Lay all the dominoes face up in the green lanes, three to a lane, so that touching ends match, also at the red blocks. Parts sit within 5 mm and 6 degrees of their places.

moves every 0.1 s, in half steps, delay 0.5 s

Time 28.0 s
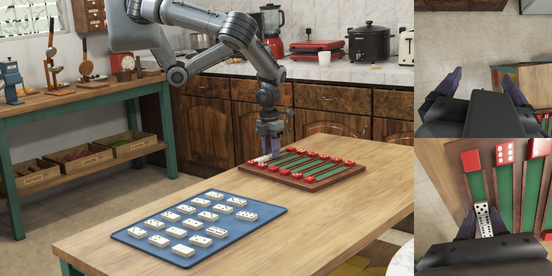C515 R541645706500600500562500421034e515529653 L560594842540591514549492413094e457583833

R479468475500512500500
R465482454500518500500
R451496439502524498500
R440502426502530498500
R435500419500534498500e431484428
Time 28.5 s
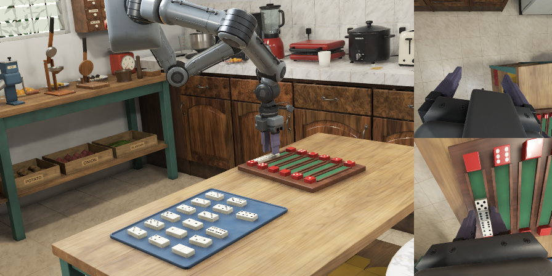C515 R540639705500600500561500421041e515527652 L560594842540591514549492413094e457583833

R436500417500534498500e426478432
R436500417500534498500
R434500417500534498500
R434500417500532498500
R434500417500532498500
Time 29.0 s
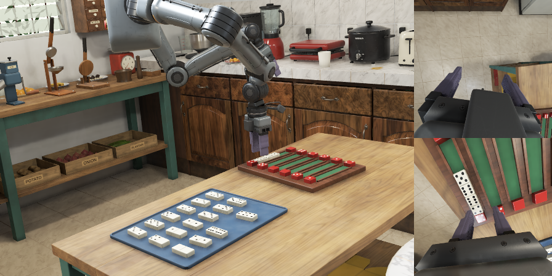C515 R528636690502600501542500409044e504523636 L560594842540591514549492413094e457583833

R434502417500534498500
R434500417500534498500
R436500417501534496500
R434500417498534498500
R433500419498534498500
